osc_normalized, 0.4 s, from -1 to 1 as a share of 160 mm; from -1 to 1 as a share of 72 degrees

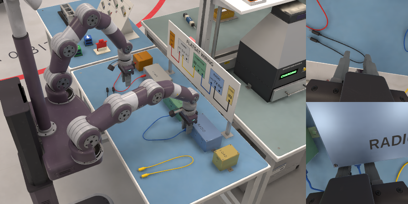R 601 -86 46, -1 1 -100, 3 -100 -1, 31. L 413 241 181, 1 0 -100, 3 -100 0, 32. Base. Camera -120 -1123 1349, 34 66 -67, 90 -44 1

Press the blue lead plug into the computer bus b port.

[-0.024, -0.003, 0.006, 0.003, 0.008, 0.000, 0.32, 0.000, 0.000, 0.000, 0.000, 0.000, 0.000, 0.32, 0.000, 0.000, 0.000]
